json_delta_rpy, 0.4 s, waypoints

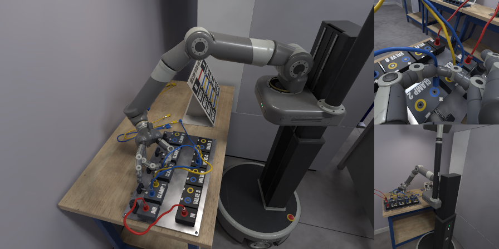R 571 314 115, -51 78 -36, 83 56 5, 0, tips 0 -11 159, 30 94 176, 0 9 161, -30 95 177. Base. Camera 430 793 747, 6 -76 -65, -100 -6 -2

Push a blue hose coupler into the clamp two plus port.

{"arm": {"position": {"x": 1.3, "y": -5.0, "z": -12.1}, "thumb": {"thumb_x": 0.0, "thumb_y": 18.5, "thumb_z": -13.8}, "index": {"index_x": 0.0, "index_y": 0.5, "index_z": 0.3}, "middle": {"middle_x": 0.0, "middle_y": -28.4, "middle_z": -21.8}, "ring": {"ring_x": 0.0, "ring_y": 0.7, "ring_z": -0.4}}}
